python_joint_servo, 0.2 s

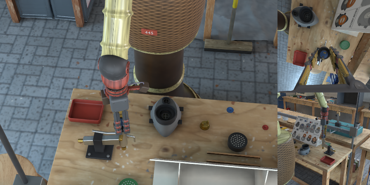R joints 1 30 37 80 0 34 66, 631 -7 184, 0 0 -100, 92 39 0, 44. Torso joints 430. Camera 1411 261 1405, -59 -15 -79, -21 98 -4
arm.servo_j([0.014, 0.519, 0.643, 1.393, 0.003, 0.586, 1.149])
arm.gripper.move(0.044)
torso.move(0.430)

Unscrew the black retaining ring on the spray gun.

arm.servo_j([0.017, 0.523, 0.642, 1.390, 0.014, 0.588, 0.640])
arm.gripper.move(0.036)
